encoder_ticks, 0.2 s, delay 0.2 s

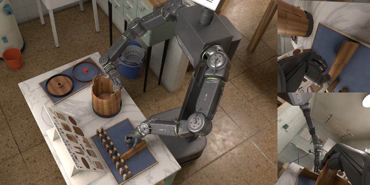R joints 37 32 -63 58 154 -74 -108, 457 -76 204, -17 80 -58, 9 60 80, 0, tips -4 59 89, 14 25 96, 6 42 104, -8 36 47, -19 35 43. L joints 56 47 -99 86 37 -33 -21, 525 257 97, 42 48 -77, -26 88 40, 21, tips 12 -23 104, 20 -56 105, 5 -56 106, -8 -34 55, -18 -33 50. Torso joints 922. Base. Camera 836 906 1637, -26 -52 -82, -92 38 6
2470,2414,1336,2710,3799,1207,822,0,-4,59,89,14,25,96,6,42,104,-8,36,47,-19,35,43,2688,2587,924,3029,2464,1676,1811,21,12,-23,104,20,-56,105,5,-56,106,-8,-34,55,-18,-33,50,922,0,0,2048

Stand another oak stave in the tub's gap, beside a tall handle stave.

2457,2379,1375,2659,3767,1176,834,0,16,69,85,14,23,96,3,24,93,-8,35,48,-18,35,44,2673,2574,927,3005,2452,1686,1820,21,12,-23,104,20,-56,105,5,-57,106,-8,-34,55,-18,-33,50,922,0,0,2048
